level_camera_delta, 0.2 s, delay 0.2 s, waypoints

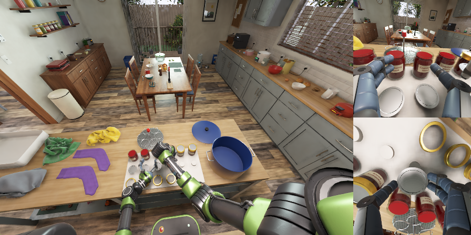R -50 858 399, -1 100 0, -75 -1 -66, 61, tips 0 -39 146, 12 39 147, -12 39 147. L -204 854 382, 1 13 99, 100 0 -1, 77, tips 0 48 145, 12 -46 147, -12 -46 147. Base. Camera 1834, 0 71 70, 100 0 0

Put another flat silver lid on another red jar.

R515472549500488500485t500503500i500497500m500498500 L500500500500500500501t500500500i500500500m500500500 B500500500
